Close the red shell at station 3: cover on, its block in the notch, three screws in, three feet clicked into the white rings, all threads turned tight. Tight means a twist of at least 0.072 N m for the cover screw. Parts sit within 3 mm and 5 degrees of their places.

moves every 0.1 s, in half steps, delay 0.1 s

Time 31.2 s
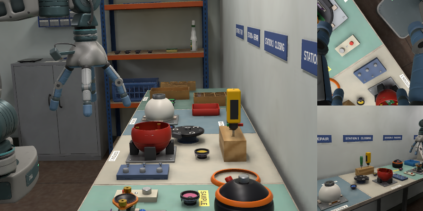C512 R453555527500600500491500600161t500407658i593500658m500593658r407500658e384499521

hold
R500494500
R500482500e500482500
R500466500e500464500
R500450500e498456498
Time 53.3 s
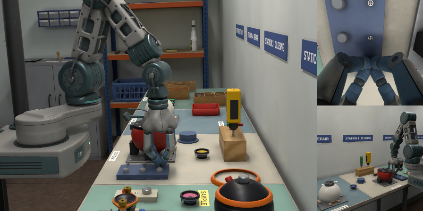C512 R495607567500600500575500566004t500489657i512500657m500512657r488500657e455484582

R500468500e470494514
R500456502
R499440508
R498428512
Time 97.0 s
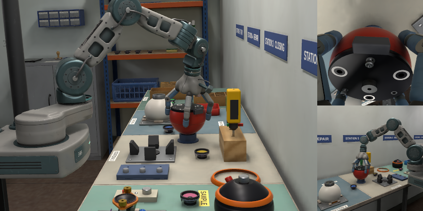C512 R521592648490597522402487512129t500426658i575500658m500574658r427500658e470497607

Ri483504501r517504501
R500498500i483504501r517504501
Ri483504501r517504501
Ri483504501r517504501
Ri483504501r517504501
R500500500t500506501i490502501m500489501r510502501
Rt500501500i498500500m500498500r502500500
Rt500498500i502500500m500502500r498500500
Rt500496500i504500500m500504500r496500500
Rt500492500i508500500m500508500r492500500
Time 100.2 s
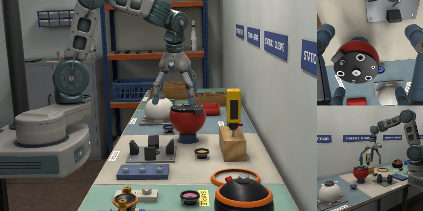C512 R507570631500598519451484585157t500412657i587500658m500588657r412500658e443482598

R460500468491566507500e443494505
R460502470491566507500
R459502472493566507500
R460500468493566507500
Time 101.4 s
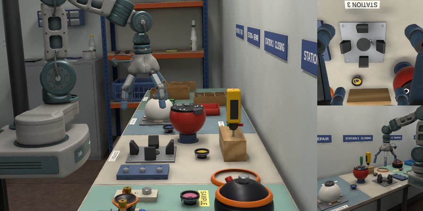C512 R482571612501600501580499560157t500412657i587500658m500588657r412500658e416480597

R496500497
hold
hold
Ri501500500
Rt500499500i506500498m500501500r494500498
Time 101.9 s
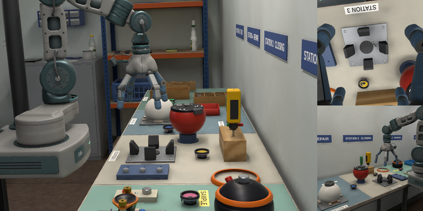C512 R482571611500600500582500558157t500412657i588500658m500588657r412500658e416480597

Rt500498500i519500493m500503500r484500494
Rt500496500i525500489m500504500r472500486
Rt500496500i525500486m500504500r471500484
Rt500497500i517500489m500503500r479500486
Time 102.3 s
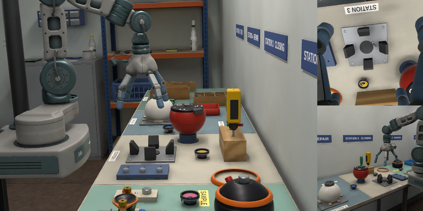C512 R482571611500600500582500558161t500408657i611500648m500592657r387500647e416480597

hold
Ri506500496r496500496
Ri505500496
R500500500500502500500t500506500m500494500
R500502500500510500500t500512500i502500498m500488500
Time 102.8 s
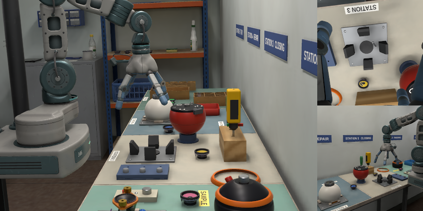C512 R482571611500600500582500558161t500407657i623500639m500593657r376500638e416480597

R500502500500520500500t500512500m500488500
R500502500500524500500t500511500m500489500
R500502500500524500500t500511500m500489500
R500504498500524500500t500511500m500489500
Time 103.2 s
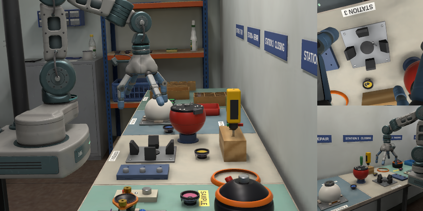C512 R482572612500600500589500545138t500422658i624500638m500579658r376500638e416480598

R500504498500526500500t500511500m500489500
R500504500500526500500t500511500m500489500
R500502500500524500500t500511500m500489500
R500502500500524500500t500511500m500489500
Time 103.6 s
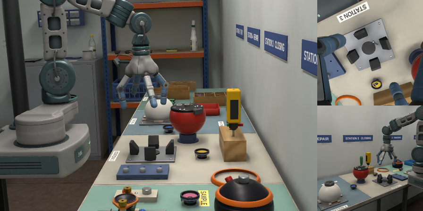C512 R482572611500600500596500529114t500435658i624500638m500568658r376500638e417480598

R500502500500524500500t500512500m500489500
R500504500500524500500t500512500m500488500
R500504500500524500500t500512492m500488500
R500502498500524500500t500512481m500488491
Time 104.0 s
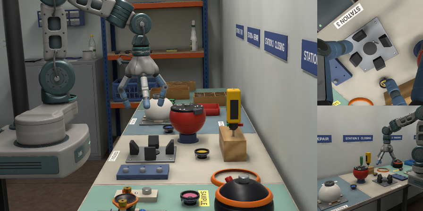C512 R482573612500600500599500511086t500449658i624500638m500554658r376500638e417480598

R500502498500524500500t500513473m500487482
R500502500500526500500t500512478m500486471
R500502500500526500500t500511488m500488477
R500502500500524500500t500510496m500490486
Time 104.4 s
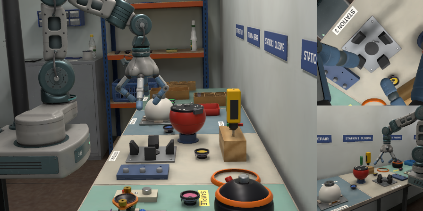C512 R482574611500600500599500490048t500469629i624500638m500535636r376500638e417480598

R500504500500524500500t500512499m500491495
R500504500500524500500t500505500m500487499
R500504500500524500500t500505500m500492500
R500502500500524500500m500495500
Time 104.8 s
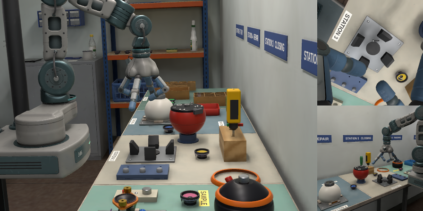C512 R482574611500600500596500471024t500479628i624500638m500522628r376500638e418480598

R500502500500524500500t500502499m500499498
R500502500500524500500t500503498i497500502m500497497r502500502
R498504498500524500500t500501499i499500500m500498499r500500499
R500504498500524500500t500501499i497500502m500497499r502500502
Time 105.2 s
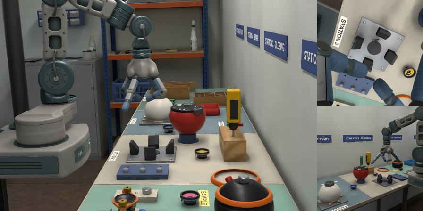C512 R482575612500600500590500456018t500482627i623500639m500520627r376500639e418480598

R500502500500524500500t500501500i494500505r505500505
R500502500500526500500t500499501i501500499m500500501r499500499
R500502500500526498500
R500502500500524498500i504500497
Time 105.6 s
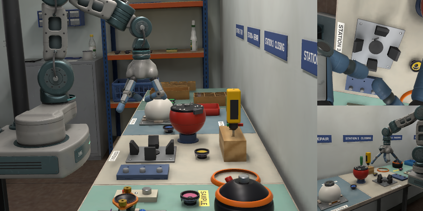C512 R482576611500600500578500438016t500483627i620500641m500517626r379500641e418480598

R500502500500524500500
R500504500500524500500i502500499m500500501
R500504500500524500500
R500502500500524500500
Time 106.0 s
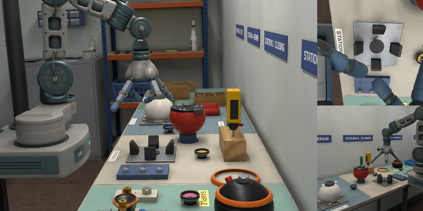C512 R482576611500600500567500426017t500482627i624500639m500518627r376500638e418480599

R500502500500524500500
R500502498500524500500
R500502498500524500500
R500502500
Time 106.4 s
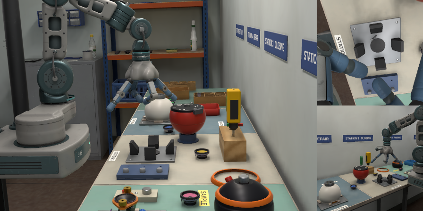C512 R482577611500600500552499415017t500482627i624500638m500518628r376500638e418480599

R500502500500504500500
R500500500
hold
R500502500
R499512496
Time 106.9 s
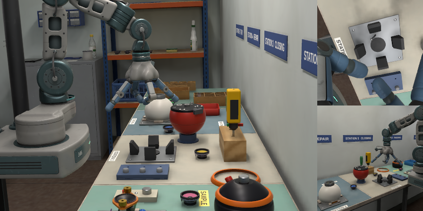C512 R482577611500600499546499411017t500482627i624500638m500518628r376500638e419480599

R499524494500498500500
R497538492496494497500
R497548492495490495500
R496550497495488495500
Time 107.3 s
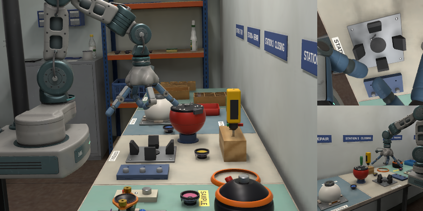C512 R482582610501600498548498412017t500482627i624500638m500518628r376500638e420480599

R500552500493488495500e520510517
R500552500493490495500
R498552502495490495500
R503552504495492495500
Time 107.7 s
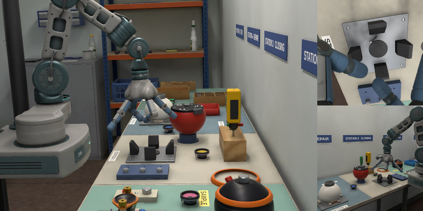C512 R481595610505600493556492418017t500482627i624500638m500518628r376500638e427482603

R505552507496494497500
R506546515498496498500
R512542516
R510540513
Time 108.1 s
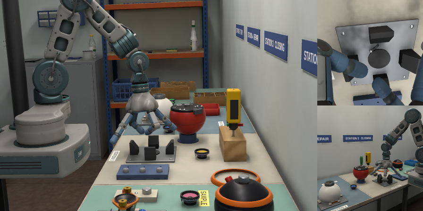C512 R482605611506599491559489420017t500482627i624500638m500518628r376500638e434485605

R505536507
R502530502
R500524500
R500518500
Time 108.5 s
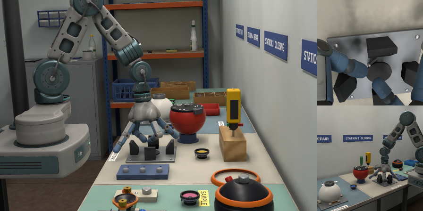C512 R484613613507599491559489420017t500482627i624500638m500518628r376500638e441489608

R500512500
hold
hold
hold
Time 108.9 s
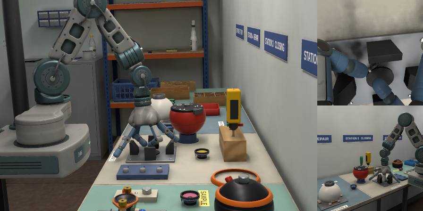C512 R484616613507599491559489420017t500482627i624500638m500518628r376500638e443490609

R500502500
R500504500
R500506500
R502508500
R500508500
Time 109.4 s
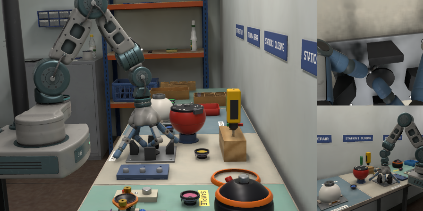C512 R484617613507599491559489420017t500482627i624500638m500518628r376500638e444490609

R500506500
R500506500
R500508500
R500508500r499500499
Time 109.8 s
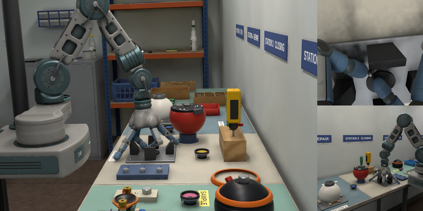C512 R484618613507599491559489420017t500482627i624500638m500518628r376500638e445491610

R500506500r499500499
R500500500500500500500r499500499
hold
hold
